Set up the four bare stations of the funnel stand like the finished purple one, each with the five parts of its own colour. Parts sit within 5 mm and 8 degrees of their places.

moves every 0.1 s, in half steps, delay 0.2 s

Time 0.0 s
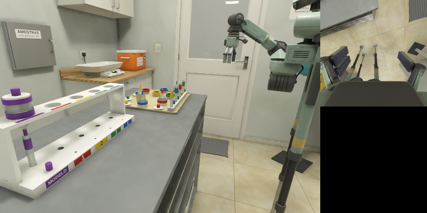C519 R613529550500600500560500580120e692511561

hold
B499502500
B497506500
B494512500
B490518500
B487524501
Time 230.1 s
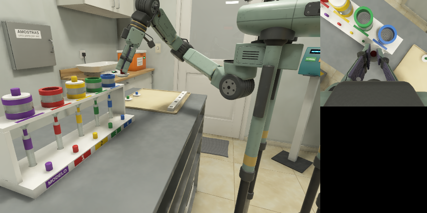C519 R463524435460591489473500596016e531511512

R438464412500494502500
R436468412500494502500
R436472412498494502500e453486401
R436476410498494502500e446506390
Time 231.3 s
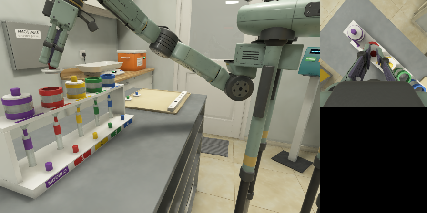C519 R426515380462591484462500592016e506503447

R498524502
R500506500
R500502500
hold
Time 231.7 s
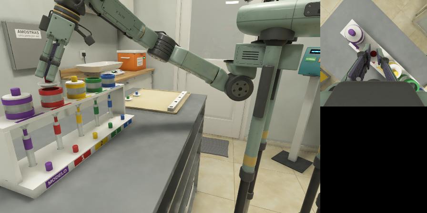C519 R425523379461591484461500592016e503507448

hold
R500504502
R500508504
R500516504
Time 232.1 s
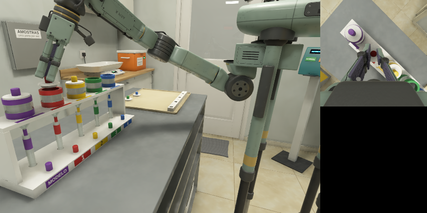C519 R425523379461591484461500592016e503507448

R500520502
R500514500
hold
hold
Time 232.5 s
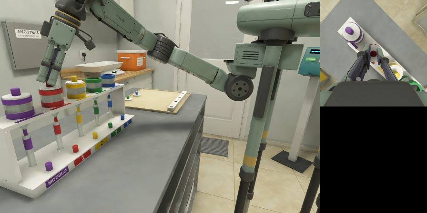C519 R425526379461591484460500592016e503509450

R500500500498500500522
hold
R500500502500500500500
hold
hold
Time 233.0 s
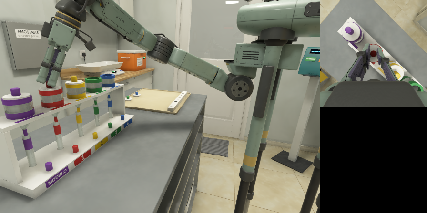C519 R425526379461591483461501592021e502509451

hold
R502486500
R506464505500502500500
R510450523500504500500
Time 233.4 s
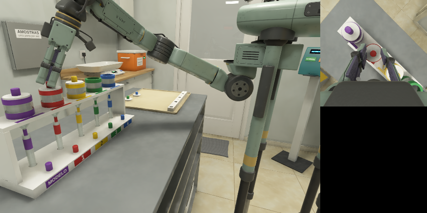C519 R425526380461591483460500592038e503509451

R517450554500508498500
R518462584500512498500
R521476600500514498500
R522488611500516498500e515500592
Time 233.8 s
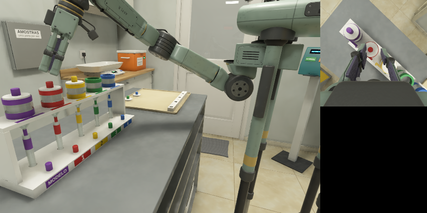C519 R427518385461591484463500593038e505505453

R521496613502516498500
R521504615502516498500
R521510613500516496500
R521514613500516496500
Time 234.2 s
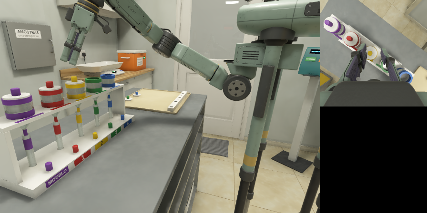C519 R431514407460591489474500597038e508504472

R520516610500518496500
R519520614500518498500
R519522614500518498500
R520524610500518496500e538524566
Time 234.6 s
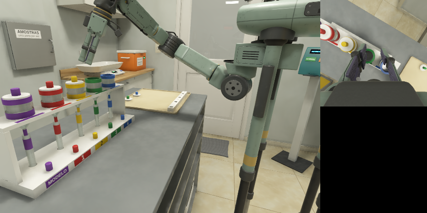C519 R436517430460592494486500599038e515505490

R519526612502518496500
R518530608502518496500
R520532608500518498500
R520536610500520498500
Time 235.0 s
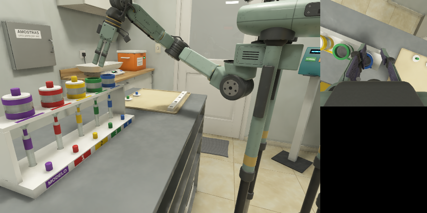C519 R440522454461592499499500600038e524510505

R520536610500518498500
R520538606500518496500
R518542602500518498500
R518546604500518498500e542536540
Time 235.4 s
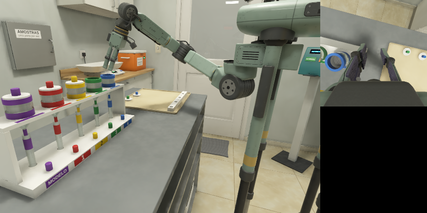C519 R444529477463593504512500599038e535515517

R518548602500518498500
R517552600500518498500
R517556596500516498500
R517562594500516498500
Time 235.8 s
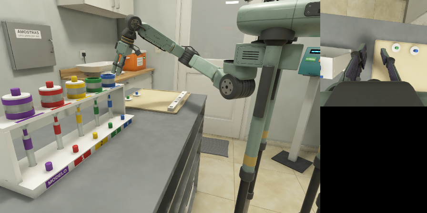C519 R448538499465593509525500597038e544522525

R518572590500516498500
R515578578500516498500
R512584563500514498500e523548516
R508578545500512498500
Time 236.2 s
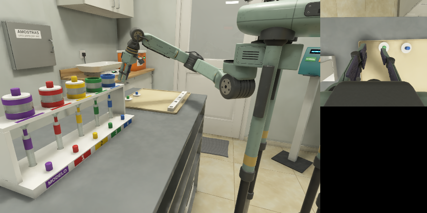C519 R452552519467594512536500593038e553529531

R504562524500508500500
R501538508
R502514502500502500500
hold
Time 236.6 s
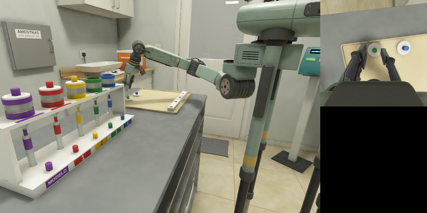C519 R454567529469594515544500590038e557538534

hold
hold
R500520500502500500500
R502540500
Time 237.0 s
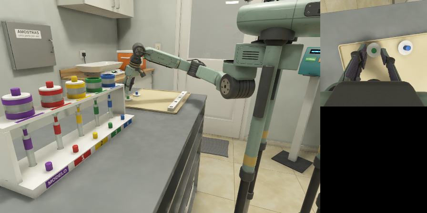C519 R454569530470594515545500589038e557539534

R502546498
R502538500
R500522500
hold
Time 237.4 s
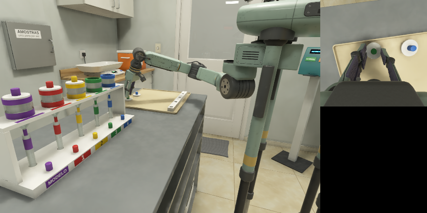C519 R454576530470594516545499589038e559542535

hold
R500500498500500500471
hold
R500500500
hold
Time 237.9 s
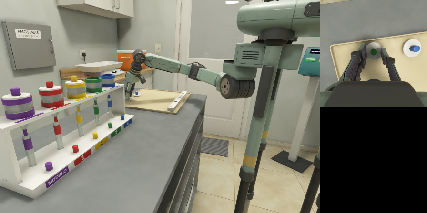C519 R454578529469594516545500589038e559544535

hold
hold
hold
hold
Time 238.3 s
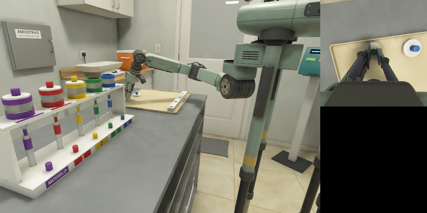C519 R454578529469594516545500589017e559544535

R500496500
R500474496500498500500
R499448490500496500500
R497426470500492500500e483468492
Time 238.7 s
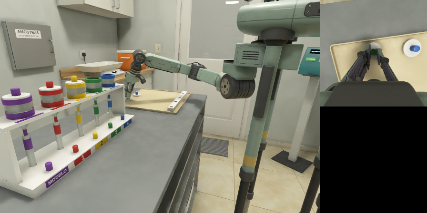C519 R454578530469594516545500589016e559543535

R495418451500488500500
R492418435500484500500
R491422425500484500500
R490428419500484500500
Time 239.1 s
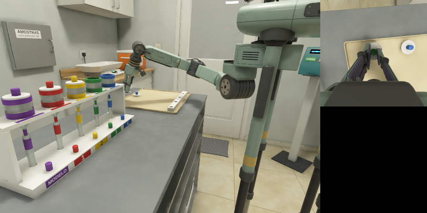C519 R454564524468594514540500592016e556537533

R488432414500484500500
R488434412498482500500
R488436410498482500500
R488440410500482500500
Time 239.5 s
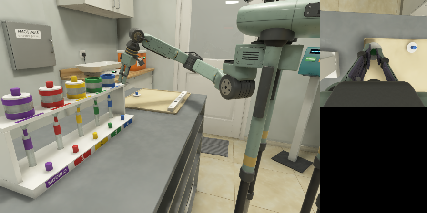C519 R451549507467594511529499596016e549528529

R489442409500482500500e455468466
R489444407500482500500
R489446407500482500500
R489448403500482500500
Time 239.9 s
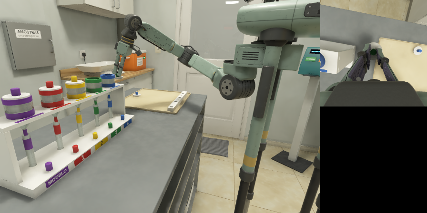C519 R449536488466594506516500599016e541520523

R489452403498482500500
R488454398500482500500
R488458398500482500500
R488464396500482502500
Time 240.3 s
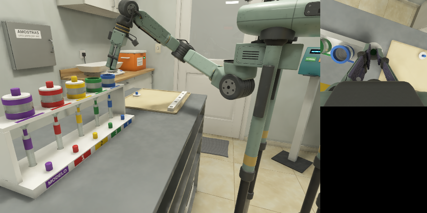C519 R447525468466594501503500600016e531512513

R488472396498482502500
R486480394500484500500
R486488394500484500500e458492434
R489506403500486502500
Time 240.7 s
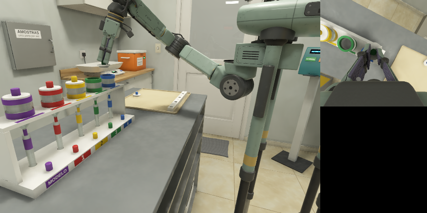C519 R444517446466594497489500599016e522506500

R490524417498488502500
R493538449498492500500
R496540476498494500500
R499528494
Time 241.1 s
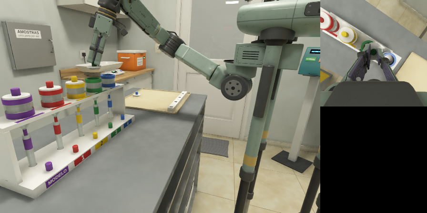C519 R441518425466594493480499598016e515505488

R500510498500498500500
hold
hold
R500504504
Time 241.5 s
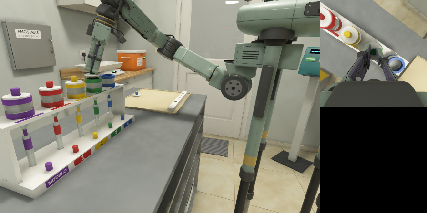C519 R441524422467594492477500597016e513508488

R501508506500502502500
R502514504
R500518502
R500514500
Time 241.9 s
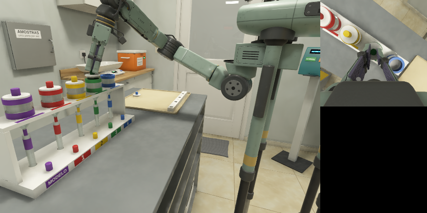C519 R441524423466594492477500597016e513508489

R500506500
hold
hold
R500500500500500500522
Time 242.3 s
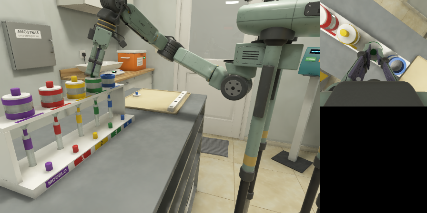C519 R441527423466594492477500597016e513510490

hold
hold
hold
hold
